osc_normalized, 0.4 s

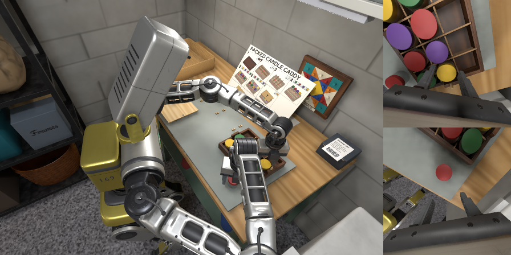R 347 -147 119, 0 0 -100, 89 -45 0, 62. L 522 -65 72, 0 0 -100, 96 -29 0, 54. Base. Camera 117 -467 818, 15 65 -74, 97 -23 -1

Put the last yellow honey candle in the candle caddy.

[0.000, 0.000, 0.000, 0.000, 0.000, 0.000, -0.13, -0.032, 0.238, 0.222, 0.004, 0.004, -0.008, -0.06, 0.000, 0.000, 0.000]
